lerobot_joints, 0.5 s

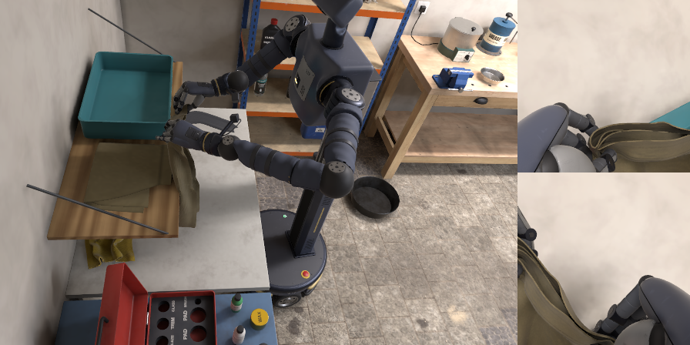R joints 42 5 -54 117 -21 -89 60, 560 37 1303, 62 16 -77, 79 -11 61, 0, tips 16 35 125, 20 50 125, 4 48 126, -12 47 122, -27 49 109. L joints 98 66 -108 112 14 -7 95, 591 164 1315, 38 -57 -73, -75 28 -60, 0, tips 23 -55 118, 21 -71 125, 4 -42 123, -12 -55 122, -27 -87 110. Torso joints 935. Base. Camera 680 1120 2204, -26 -63 -73, -96 24 13
{"right_j1.pos": 42.0, "right_j2.pos": 5.0, "right_j3.pos": -53.5, "right_j4.pos": 117.0, "right_j5.pos": -21.3, "right_j6.pos": -89.3, "right_j7.pos": 59.7, "right_grip.pos": 0, "right_thumb_x.pos": 15.9, "right_thumb_y.pos": 34.6, "right_thumb_z.pos": 125.3, "right_index_x.pos": 20.1, "right_index_y.pos": 49.8, "right_index_z.pos": 125.3, "right_middle_x.pos": 4.1, "right_middle_y.pos": 47.6, "right_middle_z.pos": 126.0, "right_ring_x.pos": -12.2, "right_ring_y.pos": 46.6, "right_ring_z.pos": 121.8, "right_little_x.pos": -27.0, "right_little_y.pos": 48.6, "right_little_z.pos": 109.3, "left_j1.pos": 98.1, "left_j2.pos": 66.0, "left_j3.pos": -108.1, "left_j4.pos": 112.3, "left_j5.pos": 14.1, "left_j6.pos": -6.5, "left_j7.pos": 95.2, "left_grip.pos": 0, "left_thumb_x.pos": 23.4, "left_thumb_y.pos": -54.9, "left_thumb_z.pos": 118.1, "left_index_x.pos": 20.8, "left_index_y.pos": -71.1, "left_index_z.pos": 124.7, "left_middle_x.pos": 4.4, "left_middle_y.pos": -42.2, "left_middle_z.pos": 122.9, "left_ring_x.pos": -12.3, "left_ring_y.pos": -54.9, "left_ring_z.pos": 121.7, "left_little_x.pos": -27.5, "left_little_y.pos": -87.1, "left_little_z.pos": 109.9, "t1.pos": 935.0, "forward.pos": 0.0, "left.pos": 0.0, "turn_left.pos": 0.0}

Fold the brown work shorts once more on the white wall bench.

{"right_j1.pos": 39.9, "right_j2.pos": 0.7, "right_j3.pos": -57.9, "right_j4.pos": 123.9, "right_j5.pos": -26.0, "right_j6.pos": -101.8, "right_j7.pos": 58.8, "right_grip.pos": 0, "right_thumb_x.pos": 16.8, "right_thumb_y.pos": 54.6, "right_thumb_z.pos": 118.3, "right_index_x.pos": 19.6, "right_index_y.pos": 37.5, "right_index_z.pos": 120.7, "right_middle_x.pos": 4.2, "right_middle_y.pos": 41.5, "right_middle_z.pos": 122.9, "right_ring_x.pos": -12.1, "right_ring_y.pos": 47.5, "right_ring_z.pos": 121.5, "right_little_x.pos": -26.9, "right_little_y.pos": 48.6, "right_little_z.pos": 109.3, "left_j1.pos": 127.1, "left_j2.pos": 66.0, "left_j3.pos": -138.7, "left_j4.pos": 115.2, "left_j5.pos": 18.8, "left_j6.pos": 7.4, "left_j7.pos": 95.7, "left_grip.pos": 0, "left_thumb_x.pos": 19.4, "left_thumb_y.pos": -70.0, "left_thumb_z.pos": 108.9, "left_index_x.pos": 20.7, "left_index_y.pos": -58.6, "left_index_z.pos": 121.4, "left_middle_x.pos": 5.3, "left_middle_y.pos": -36.5, "left_middle_z.pos": 119.4, "left_ring_x.pos": -12.5, "left_ring_y.pos": -55.5, "left_ring_z.pos": 121.6, "left_little_x.pos": -27.8, "left_little_y.pos": -87.9, "left_little_z.pos": 109.9, "t1.pos": 935.6, "forward.pos": -0.2, "left.pos": 0.0, "turn_left.pos": 0.0}
